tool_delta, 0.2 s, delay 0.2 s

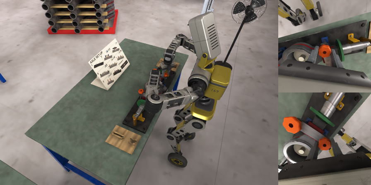R 229 944 1078, -1 100 1, 92 0 38, 39. L 111 944 834, 1 100 0, -80 1 -59, 40. Base. Camera 1933, 0 74 68, 100 -1 0

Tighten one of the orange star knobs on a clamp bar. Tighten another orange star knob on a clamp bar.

R499500500501499549490 L500500500501499547490 B500500500
